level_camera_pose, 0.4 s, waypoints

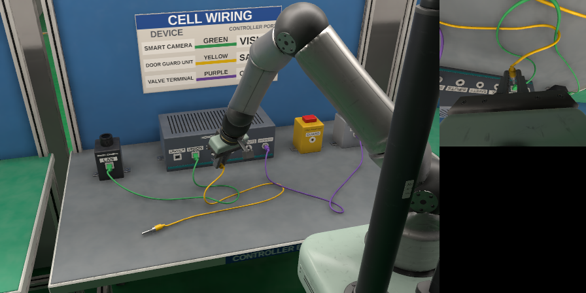R -8 663 1070, -26 91 33, -80 -1 -60, 14. Base. Camera 1558, -1 49 87, 100 1 0
R498666518474591533420499440014 B500500500

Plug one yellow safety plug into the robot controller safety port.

R511669531490591540403500475000
